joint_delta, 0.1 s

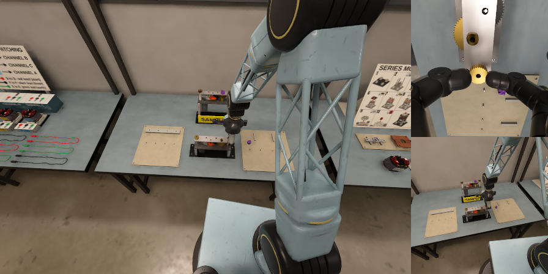R joints -22 31 -3 125 4 24 11, 553 174 1019, 1 0 -100, 100 9 1, 16, tips 0 -22 159, 30 95 177, 0 18 160, -30 95 176. Torso joints 650. Base. Camera 10 216 1790, 56 10 -82, 17 -99 0

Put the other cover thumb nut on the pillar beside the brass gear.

R446504438500574502673485t500510495i500500500m500485492r500500500 B500500500
